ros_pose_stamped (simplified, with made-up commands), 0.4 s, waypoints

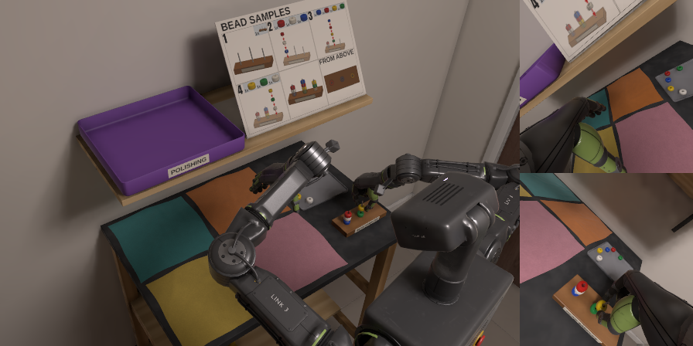R 403 -354 66, -1 1 -100, 100 0 -1, 9, tips 15 30 124, 15 62 126, 7 45 63, -10 42 56, -22 42 51. L 488 -62 234, 0 0 -100, -100 0 0, 96, tips 15 12 123, 21 -106 124, 4 -106 125, -13 -107 122, -28 -104 102. Base. Camera -127 656 1119, 53 -55 -65, -71 -70 2
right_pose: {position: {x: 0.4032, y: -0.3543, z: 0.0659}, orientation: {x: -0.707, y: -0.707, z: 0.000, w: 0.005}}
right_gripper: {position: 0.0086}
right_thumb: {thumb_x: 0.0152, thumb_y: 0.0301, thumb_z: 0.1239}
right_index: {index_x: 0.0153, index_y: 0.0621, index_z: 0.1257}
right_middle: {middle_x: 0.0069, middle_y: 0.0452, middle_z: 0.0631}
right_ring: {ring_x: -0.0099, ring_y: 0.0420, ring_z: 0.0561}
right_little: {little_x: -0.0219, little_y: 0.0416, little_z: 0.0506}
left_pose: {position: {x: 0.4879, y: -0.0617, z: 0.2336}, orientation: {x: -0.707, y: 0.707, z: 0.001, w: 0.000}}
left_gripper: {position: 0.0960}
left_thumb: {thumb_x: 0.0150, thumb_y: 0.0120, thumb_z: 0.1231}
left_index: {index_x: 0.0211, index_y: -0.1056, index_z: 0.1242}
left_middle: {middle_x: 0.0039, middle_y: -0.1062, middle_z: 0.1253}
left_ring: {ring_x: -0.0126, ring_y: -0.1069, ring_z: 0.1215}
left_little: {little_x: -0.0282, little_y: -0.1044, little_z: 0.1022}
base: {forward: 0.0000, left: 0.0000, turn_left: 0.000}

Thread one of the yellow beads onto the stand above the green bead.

right_pose: {position: {x: 0.4032, y: -0.3543, z: 0.0660}, orientation: {x: -0.707, y: -0.707, z: 0.000, w: 0.005}}
right_gripper: {position: 0.0205}
right_thumb: {thumb_x: 0.0155, thumb_y: 0.0218, thumb_z: 0.1240}
right_index: {index_x: 0.0152, index_y: 0.0709, index_z: 0.1258}
right_middle: {middle_x: 0.0069, middle_y: 0.0447, middle_z: 0.0671}
right_ring: {ring_x: -0.0099, ring_y: 0.0400, ring_z: 0.0586}
right_little: {little_x: -0.0214, little_y: 0.0401, little_z: 0.0536}
left_pose: {position: {x: 0.4878, y: -0.0618, z: 0.2337}, orientation: {x: -0.707, y: 0.707, z: 0.001, w: 0.000}}
